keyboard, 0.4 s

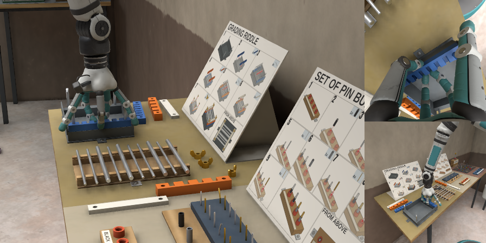R -225 531 1522, 1 100 -3, -26 3 97, 21, tips 0 -19 146, 100 -32 140, 10 15 145, -10 14 145, -90 -29 145. Base. Camera 578, 0 33 94, 100 1 0

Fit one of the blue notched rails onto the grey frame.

> z4 thumb 0 -22 12 middle 4 17 8 ring -5 16 9
